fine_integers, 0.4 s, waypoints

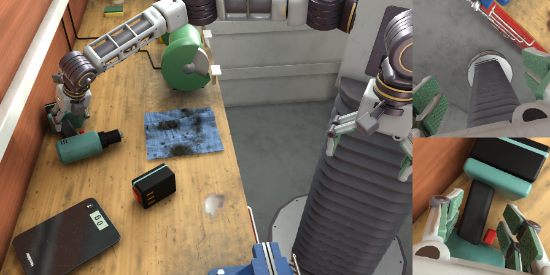R 500 -862 84, 2 -43 -90, -89 41 -21, 62. L 506 -40 329, 0 0 -100, 0 -100 0, 112. Camera 1053 -66 807, -64 -36 -67, -49 87 0
50045,-86217,8440,14924,-24507,5715,6216,50614,-4024,32892,-31393,12,38,11199

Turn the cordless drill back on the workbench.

47610,-82485,13038,14957,-24523,5632,10218,50639,-3946,32942,-31406,7,12,11200
